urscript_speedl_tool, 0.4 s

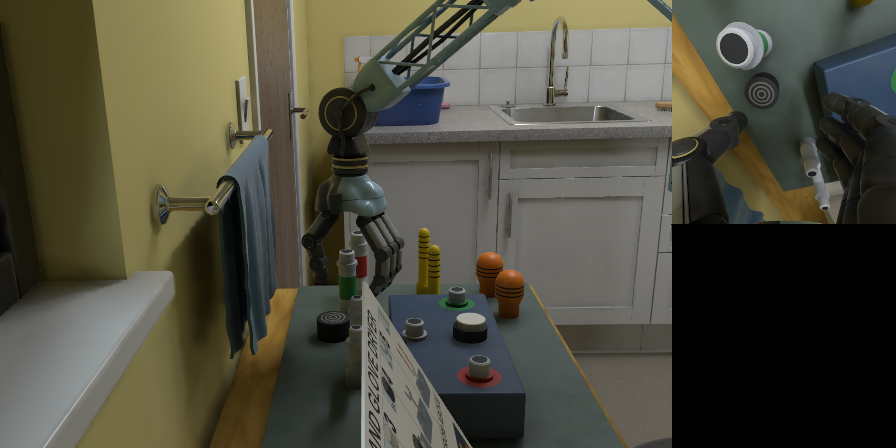R 12 441 1144, -2 100 -6, 91 -1 -41, 88, tips 0 -56 176, 30 54 178, 0 55 178, -30 54 178. Camera 577, -1 29 96, 100 3 0

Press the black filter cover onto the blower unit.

speedl(in_tool([0.006, -0.089, 0.052, 0.01, 0.15, 0.00]), a=5)
rq_move(107)
set_thumb([0.000, 0.000, 0.000])
set_index([0.000, 0.000, 0.000])
set_middle([0.000, 0.000, 0.000])
set_ring([0.000, 0.000, 0.000])
